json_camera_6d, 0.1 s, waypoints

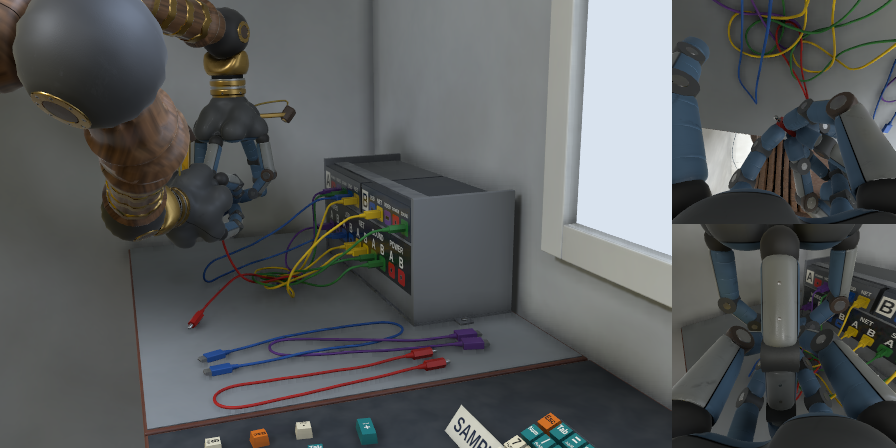R -184 -35 1194, 29 -6 96, 66 74 -15, 7, tips 0 -14 179, 12 0 180, 0 13 180, -13 0 179. L -175 -39 1227, 3 97 23, 96 4 -29, 5, tips 0 13 163, 116 0 177, 1 -12 162, -115 0 177. Base. Camera 1209, -3 -97 -23
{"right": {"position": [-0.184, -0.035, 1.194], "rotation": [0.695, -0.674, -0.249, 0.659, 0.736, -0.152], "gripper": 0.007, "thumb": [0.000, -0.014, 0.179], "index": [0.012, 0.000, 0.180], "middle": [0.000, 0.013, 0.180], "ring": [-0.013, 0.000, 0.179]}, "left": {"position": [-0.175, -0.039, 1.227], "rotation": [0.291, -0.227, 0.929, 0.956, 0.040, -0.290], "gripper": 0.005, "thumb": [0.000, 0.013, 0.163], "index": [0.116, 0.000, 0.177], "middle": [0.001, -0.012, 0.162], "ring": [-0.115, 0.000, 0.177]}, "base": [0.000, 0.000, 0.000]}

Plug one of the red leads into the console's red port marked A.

{"right": {"position": [-0.183, -0.035, 1.195], "rotation": [0.696, -0.670, -0.258, 0.655, 0.740, -0.156], "gripper": 0.003, "thumb": [0.000, -0.013, 0.179], "index": [0.011, 0.000, 0.179], "middle": [0.000, 0.008, 0.179], "ring": [-0.011, 0.000, 0.179]}, "left": {"position": [-0.175, -0.040, 1.226], "rotation": [0.292, -0.226, 0.930, 0.956, 0.040, -0.290], "gripper": 0.002, "thumb": [0.000, 0.013, 0.162], "index": [0.115, 0.000, 0.177], "middle": [0.000, -0.011, 0.161], "ring": [-0.115, 0.000, 0.177]}, "base": [0.000, 0.000, 0.000]}
